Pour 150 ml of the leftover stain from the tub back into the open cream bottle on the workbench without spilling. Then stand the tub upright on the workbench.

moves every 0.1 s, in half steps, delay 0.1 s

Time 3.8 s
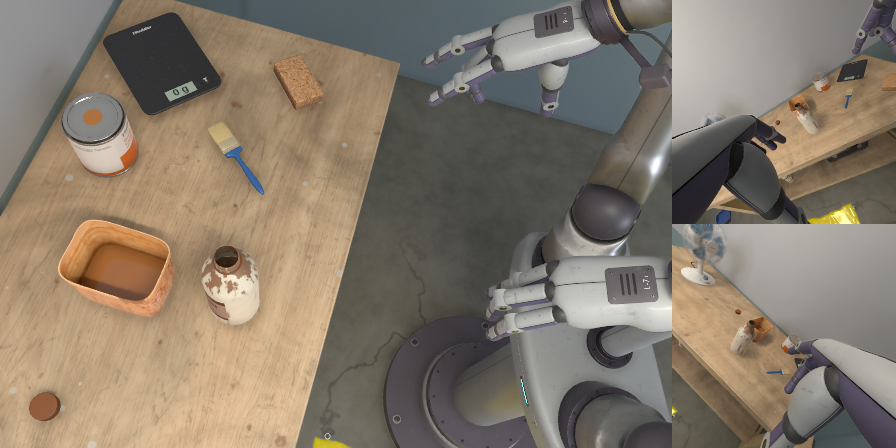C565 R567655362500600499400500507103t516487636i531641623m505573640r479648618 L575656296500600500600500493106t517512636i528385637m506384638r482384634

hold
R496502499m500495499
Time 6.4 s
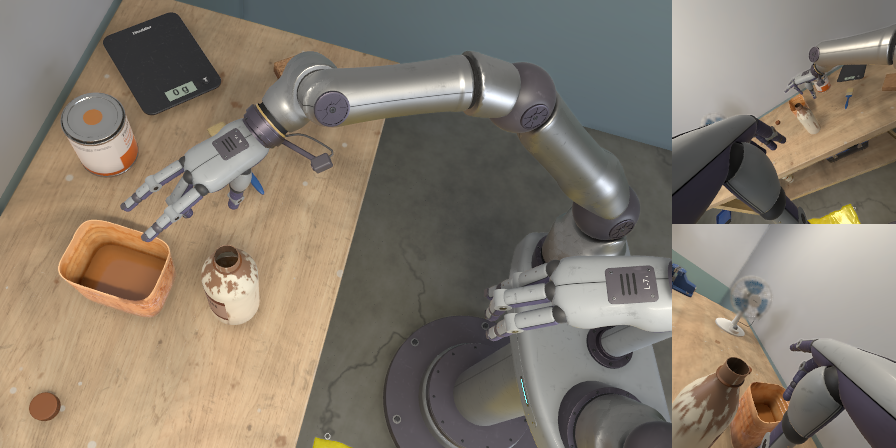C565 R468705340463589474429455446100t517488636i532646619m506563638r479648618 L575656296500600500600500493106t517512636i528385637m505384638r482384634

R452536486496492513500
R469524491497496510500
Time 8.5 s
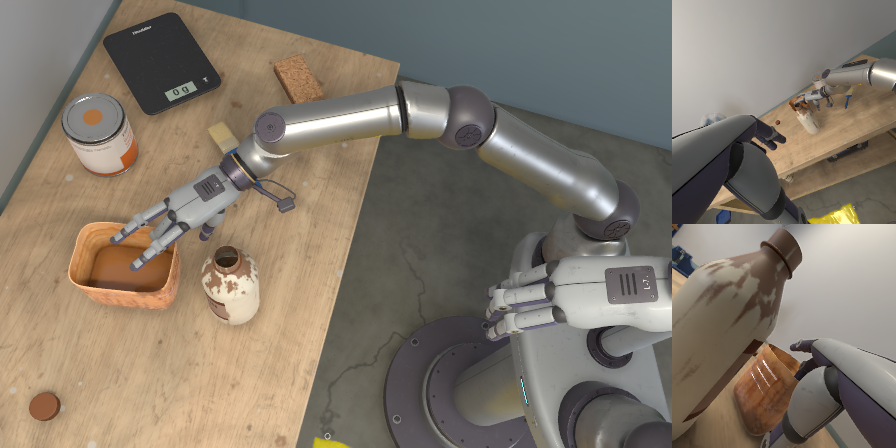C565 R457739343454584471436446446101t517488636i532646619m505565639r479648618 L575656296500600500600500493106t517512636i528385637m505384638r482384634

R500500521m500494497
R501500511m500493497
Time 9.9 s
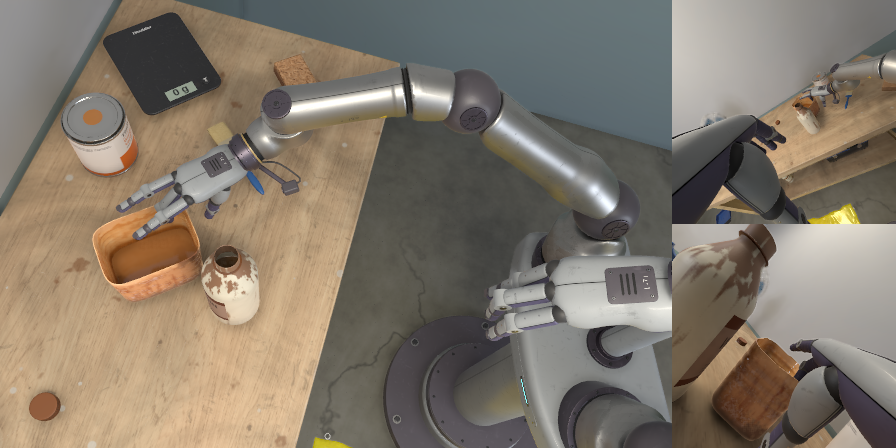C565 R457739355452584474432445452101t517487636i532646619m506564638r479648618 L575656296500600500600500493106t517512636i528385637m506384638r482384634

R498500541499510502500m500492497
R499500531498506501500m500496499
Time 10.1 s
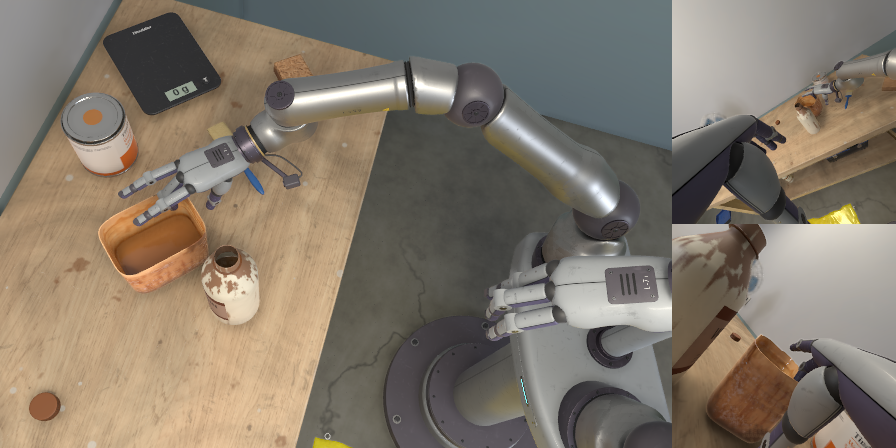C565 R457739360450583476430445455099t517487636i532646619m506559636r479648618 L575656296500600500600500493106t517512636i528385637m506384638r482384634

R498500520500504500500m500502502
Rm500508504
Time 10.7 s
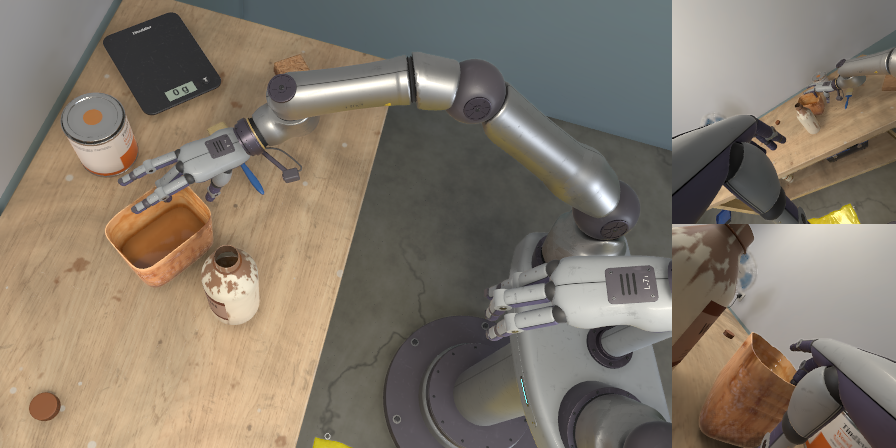C565 R456735362449583477429444458105t517488636i532646619m506572641r479648618 L575656296500600500600500493106t517512636i528385637m505384638r482384634

R499434496m500492497
R499438502m500492497
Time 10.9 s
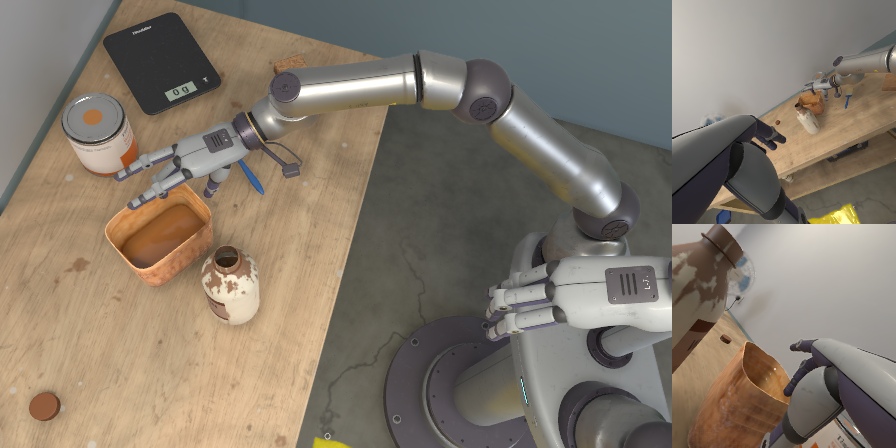C565 R456730362449583477429444457104t517487636i532646619m505569640r479648618 L575656296500600500600500493106t517512636i528385637m506384638r482384634

R501454502
R501476502
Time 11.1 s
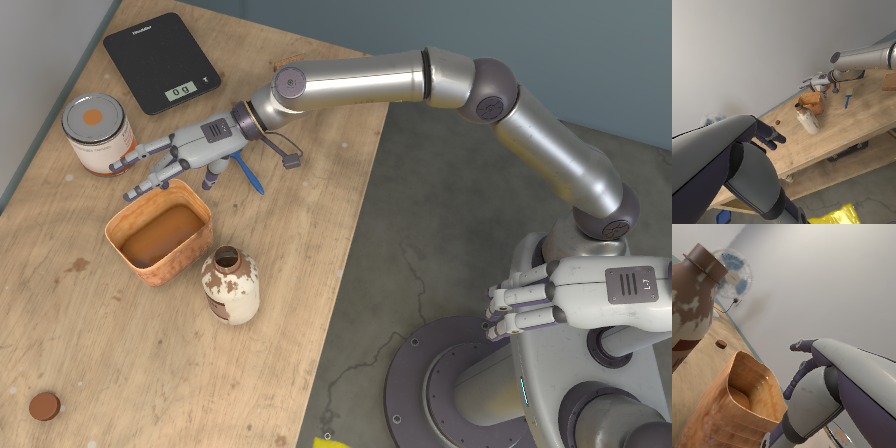C565 R456723362449583477429444458101t517487636i532646619m506563638r479648618 L575656296500600500600500493106t517512636i528385637m506384638r482384634

R500488500
hold
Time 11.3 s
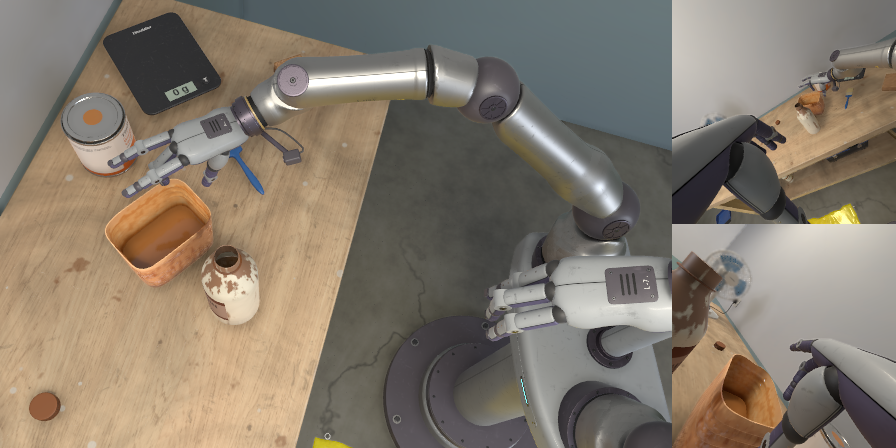C565 R456722362449583477429444457101t517487636i532646619m505563638r479648618 L575656296500600500600500493106t517512636i528385637m505384638r482384634

hold
hold
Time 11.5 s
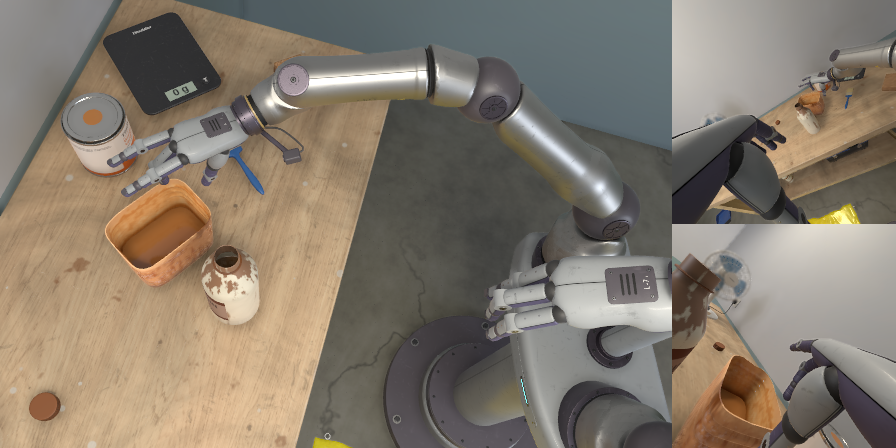C565 R456721362449583477429444457101t517488636i532646619m505563638r479648618 L575656296500600500600500493106t517512636i528385637m506384638r482384634

hold
Rt500495498m500508502
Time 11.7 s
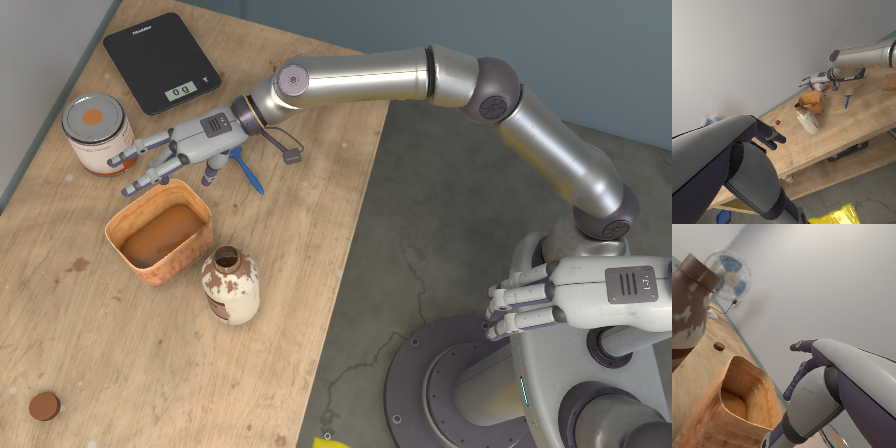C565 R456721362449583477429444457101t517488636i532646619m505563638r479648618 L575656296500600500600500493106t517512636i528385637m506384638r482384634

Rt497485492i500499498m500535501r500500498
Rt500477485i500499496m500563490r500498498
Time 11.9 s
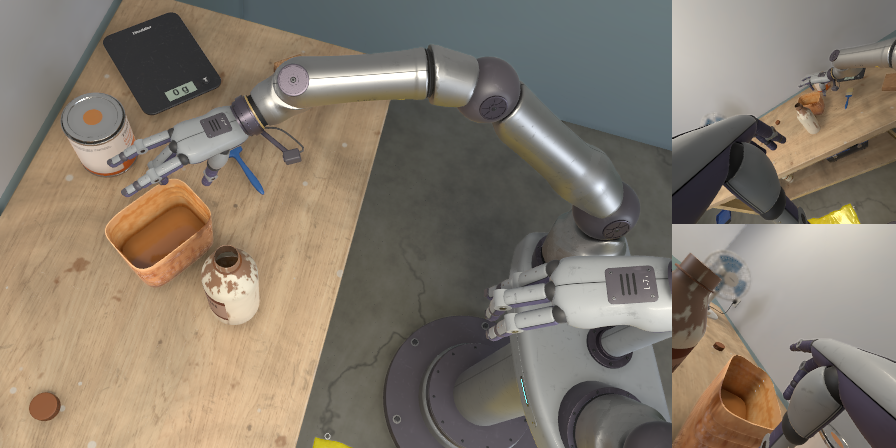C565 R456721362449583477429444457105t517485635i532646619m505567639r479648618 L575656296500600500600500493106t517512636i528385637m506384638r482384634

Rt501477484m500569478r500500494
Rt500486488i500499497m500546479r500499494
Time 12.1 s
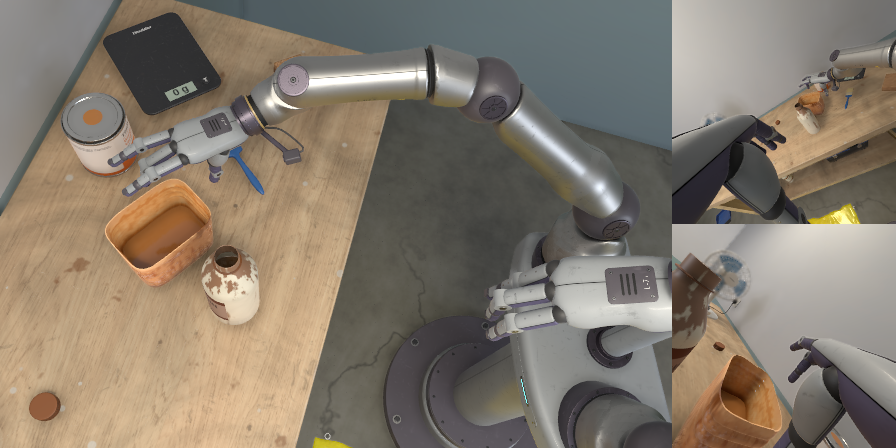C565 R456721362449583477429444457106t516466624i532645616m506622631r479647616 L575656296500600500600500493106t517512636i528385637m505384638r482384634

Rt501493493m500520487r500499496
Rt500497496m500509493r500499497
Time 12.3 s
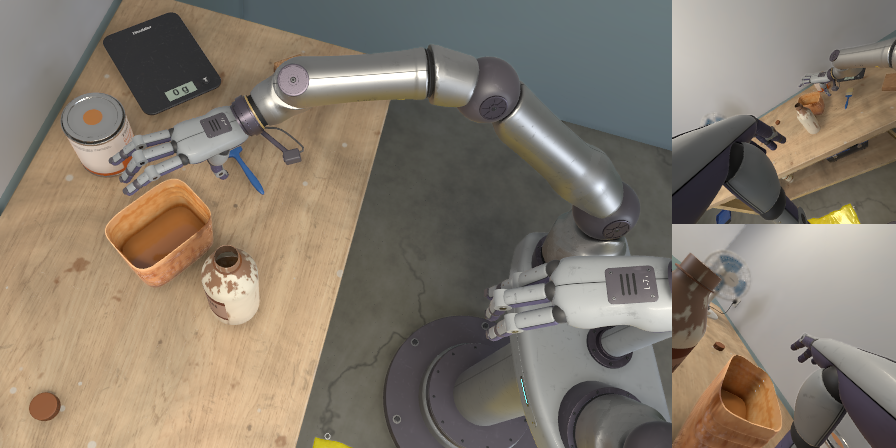C565 R456721362449583477429444457106t516460618i532645614m505641619r479646612 L575656296500600500600500493106t517512636i528385637m506384638r482384634

Rm500505496
Rt500507506i500496504m500497504r501494505
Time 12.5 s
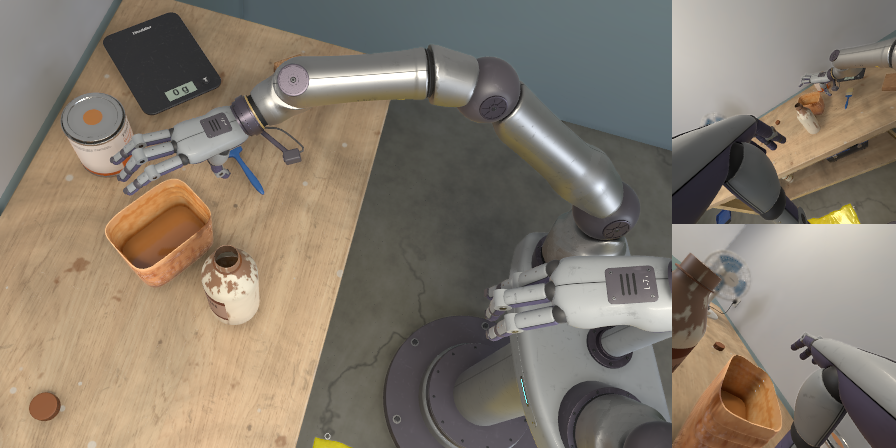C565 R456721362449583477429444457106t517459616i532644614m505644617r479646611 L575656296500600500600500493106t517512636i528385637m506384638r482384634

Rt500509508i499491509m500491508r501488511
R502500501498502499500t500506506i500497503m500498501r501494506
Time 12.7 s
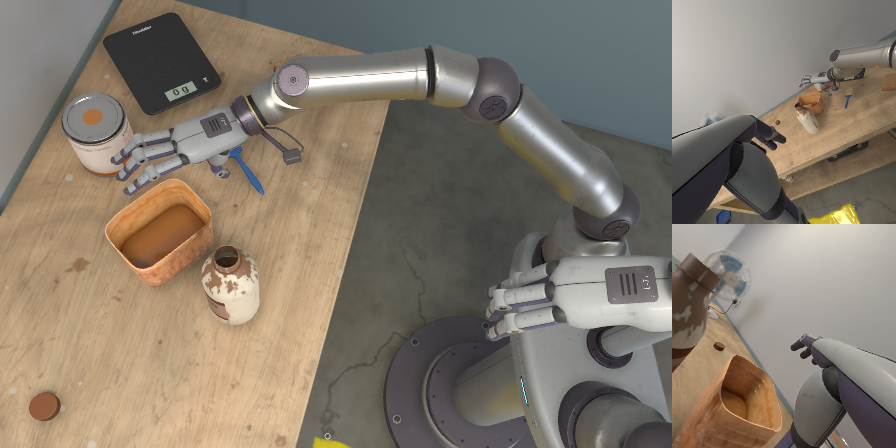C565 R456721362449583477429444457106t517462619i532643616m505643619r479643614 L575656296500600500600500493106t517512636i528385637m506384638r482384634

R503500503495506496500t500507503i500493504m500495502r501493506
R505500506492512493500t500500499i500497503m500497503r500498502
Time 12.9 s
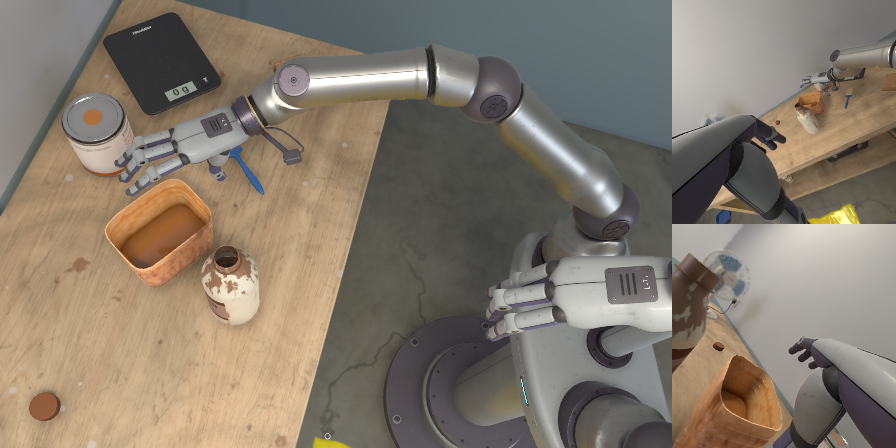C565 R456722362449583477428444459106t516467623i531639620m506640621r480637619 L575656296500600500600500493106t517512636i528385637m505384638r482384634

R509500505486516490500t500502502i499496504m500496504r500497503
R511502505482520489500i500498503m500497504
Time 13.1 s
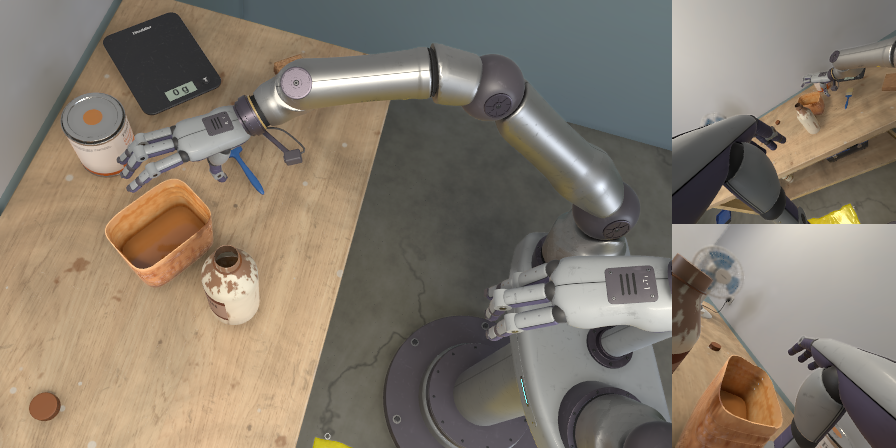C565 R457722363450583476424445465106t517468623i531636623m506636623r480635621 L575656296500600500600500493106t517512636i528385637m506384638r482384634

R510502507481524488500t500507504i500496502m500497501
R513502506478526489500t501518509i500489505m500493502
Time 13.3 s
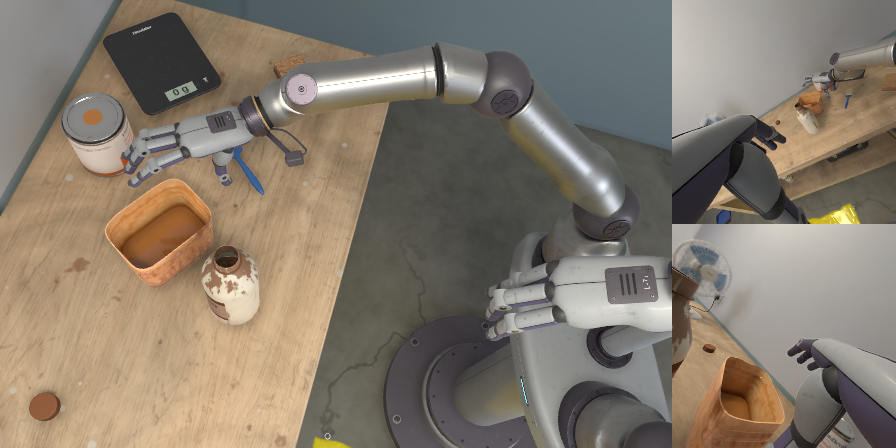C565 R458722363452584474419446476106t517469625i531634624m506635625r480634622 L575656296500600500600500493106t517512636i528385637m506384638r482384634

R513504506476526491500t500500501i500499500m500499500
R513506506476524491500t500504502i500496502m500498501
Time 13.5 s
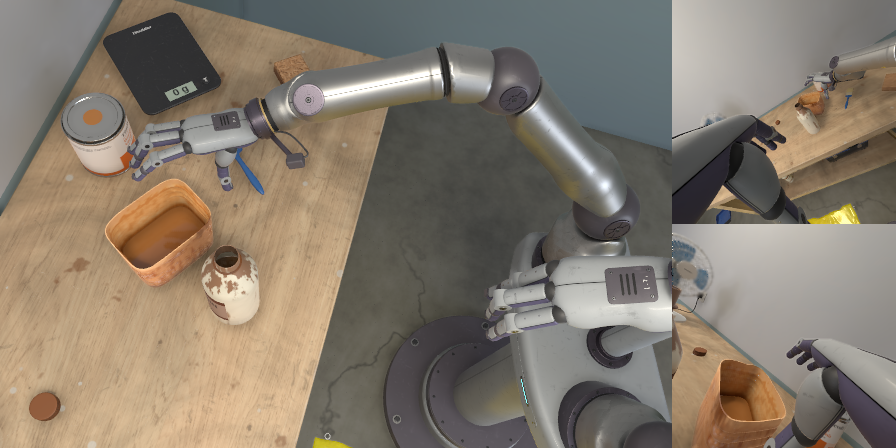C565 R460722364452583471416448489106t517479630i530628627m506631626r480634622 L575656296500600500600500493106t517512636i528385637m505384638r482384634

R513508506473524492500t500489494i501505498m500503500
R515508506473522494500t500498499i500501500m500501500
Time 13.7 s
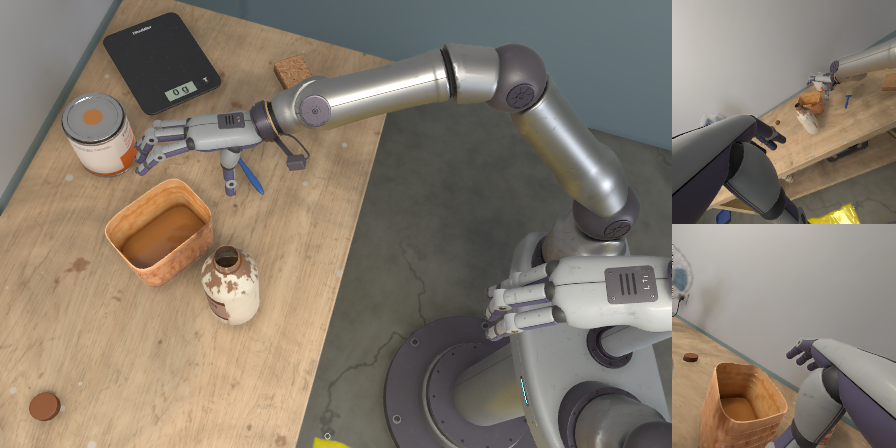C565 R461723364452581467413450502106t517477629i530629627m506632626r480634622 L575656296500600500600500493106t517512636i528385637m506384638r482384634

R512512508476520495500t500493496i500503499m500502500
R510510507478518496500
